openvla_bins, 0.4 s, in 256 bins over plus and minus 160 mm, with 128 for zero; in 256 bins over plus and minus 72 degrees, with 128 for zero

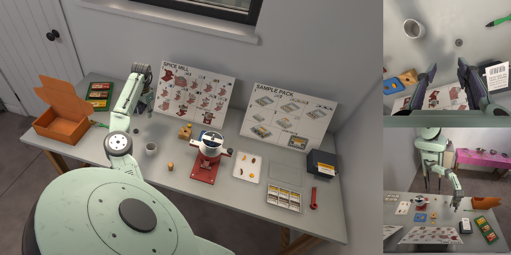R -233 -77 1185, -7 66 74, -80 -49 36, 47. Base. Camera 1004, 7 -67 -74

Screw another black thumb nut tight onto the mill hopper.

92 148 147 130 109 106 100 128 128 128
